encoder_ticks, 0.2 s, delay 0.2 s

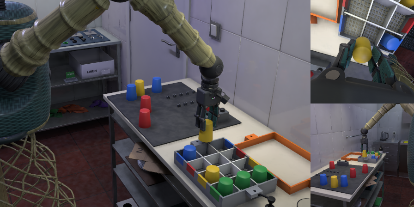R joints 136 27 12 99 -41 -45 96, 766 -344 145, 0 0 -100, -97 -25 0, 45. Torso joints 688. Base. Camera 227 -1512 841, 25 87 -44, 96 -27 1
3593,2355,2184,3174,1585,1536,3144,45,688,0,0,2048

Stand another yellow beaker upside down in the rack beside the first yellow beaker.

3593,2428,2149,3110,1578,1493,3063,43,688,0,0,2048
